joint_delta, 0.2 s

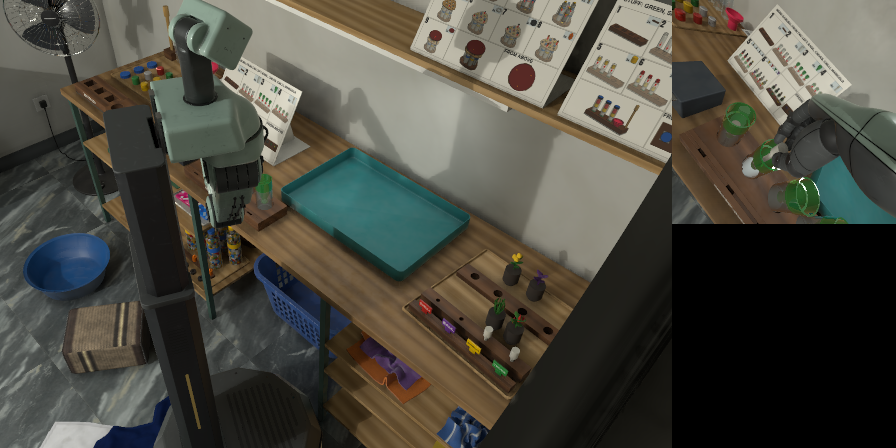R joints -88 30 96 -25 -96 34, 174 637 185, 0 0 -100, 72 70 1, 13, tips 20 39 148, 31 71 149, 8 71 150, -14 51 67. Torso joints 663. Base. Camera -116 -1086 1400, 28 68 -68, 93 -36 3

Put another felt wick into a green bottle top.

R500488490501522510487t501506499i499499500m500496498r500500500 B500500500
